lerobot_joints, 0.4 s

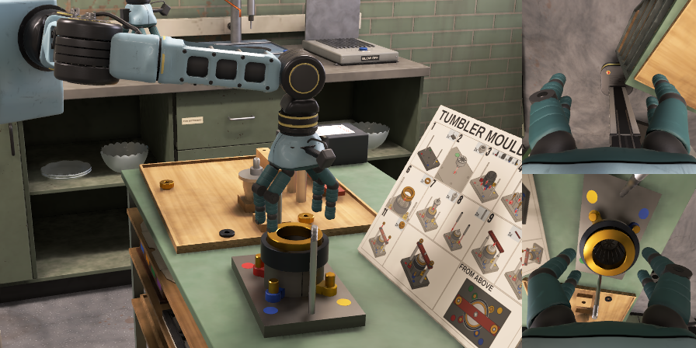R joints 76 120 -85 87 -82 83 -20, 199 -679 141, 0 0 -100, -97 23 0, 88, tips 18 -52 131, 19 52 131, -19 52 131, -19 -52 132. L joints 101 36 -84 101 -79 100 -24, 453 114 247, 0 0 -100, 0 -100 0, 112, tips 19 66 131, 19 -66 131, -19 -66 131, -19 66 131. Torso joints 776. Base. Camera -579 -1435 576, 64 69 -32, 73 -68 1
{"right_j1.pos": 75.6, "right_j2.pos": 120.1, "right_j3.pos": -84.9, "right_j4.pos": 86.7, "right_j5.pos": -82.4, "right_j6.pos": 83.0, "right_j7.pos": -20.1, "right_grip.pos": 79, "right_thumb_x.pos": 18.2, "right_thumb_y.pos": -52.1, "right_thumb_z.pos": 131.2, "right_index_x.pos": 18.6, "right_index_y.pos": 52.2, "right_index_z.pos": 131.4, "right_middle_x.pos": -18.6, "right_middle_y.pos": 52.0, "right_middle_z.pos": 131.5, "right_ring_x.pos": -18.6, "right_ring_y.pos": -51.5, "right_ring_z.pos": 131.6, "left_j1.pos": 100.5, "left_j2.pos": 36.4, "left_j3.pos": -84.5, "left_j4.pos": 100.7, "left_j5.pos": -79.3, "left_j6.pos": 99.9, "left_j7.pos": -24.3, "left_grip.pos": 100, "left_thumb_x.pos": 18.6, "left_thumb_y.pos": 66.1, "left_thumb_z.pos": 131.0, "left_index_x.pos": 18.6, "left_index_y.pos": -66.1, "left_index_z.pos": 131.0, "left_middle_x.pos": -18.6, "left_middle_y.pos": -66.1, "left_middle_z.pos": 131.0, "left_ring_x.pos": -18.6, "left_ring_y.pos": 66.1, "left_ring_z.pos": 131.0, "t1.pos": 775.7, "forward.pos": 0.0, "left.pos": 0.0, "turn_left.pos": 0.0}

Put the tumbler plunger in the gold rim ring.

{"right_j1.pos": 76.5, "right_j2.pos": 120.9, "right_j3.pos": -75.2, "right_j4.pos": 99.2, "right_j5.pos": -82.8, "right_j6.pos": 92.0, "right_j7.pos": -16.9, "right_grip.pos": 49, "right_thumb_x.pos": 18.2, "right_thumb_y.pos": -32.6, "right_thumb_z.pos": 131.3, "right_index_x.pos": 18.6, "right_index_y.pos": 34.9, "right_index_z.pos": 131.4, "right_middle_x.pos": -18.6, "right_middle_y.pos": 34.8, "right_middle_z.pos": 131.5, "right_ring_x.pos": -18.6, "right_ring_y.pos": -35.1, "right_ring_z.pos": 131.6, "left_j1.pos": 100.4, "left_j2.pos": 36.5, "left_j3.pos": -84.5, "left_j4.pos": 100.7, "left_j5.pos": -79.4, "left_j6.pos": 99.8, "left_j7.pos": -24.4, "left_grip.pos": 100, "left_thumb_x.pos": 18.6, "left_thumb_y.pos": 66.1, "left_thumb_z.pos": 131.0, "left_index_x.pos": 18.6, "left_index_y.pos": -66.1, "left_index_z.pos": 131.0, "left_middle_x.pos": -18.6, "left_middle_y.pos": -66.1, "left_middle_z.pos": 131.0, "left_ring_x.pos": -18.6, "left_ring_y.pos": 66.2, "left_ring_z.pos": 131.0, "t1.pos": 776.3, "forward.pos": 0.1, "left.pos": 0.1, "turn_left.pos": 0.0}
